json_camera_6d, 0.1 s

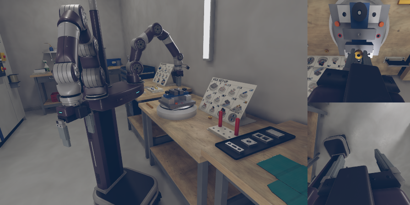R -265 119 614, 6 95 30, -48 29 -83, 94. L 204 -147 1411, 6 95 30, -21 -29 94, 24. Base. Camera 537, -6 -95 -30
{"right": {"position": [-0.265, 0.119, 0.614], "rotation": [0.875, 0.095, -0.475, -0.481, 0.295, -0.826], "gripper": 0.094}, "left": {"position": [0.204, -0.147, 1.411], "rotation": [-0.976, 0.117, -0.182, -0.208, -0.285, 0.936], "gripper": 0.024}, "base": [0.000, 0.000, 0.000]}

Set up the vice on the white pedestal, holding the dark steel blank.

{"right": {"position": [-0.265, 0.119, 0.614], "rotation": [0.875, 0.095, -0.475, -0.481, 0.295, -0.826], "gripper": 0.094}, "left": {"position": [0.204, -0.147, 1.411], "rotation": [-0.976, 0.117, -0.181, -0.208, -0.284, 0.936], "gripper": 0.000}, "base": [0.000, 0.000, 0.000]}
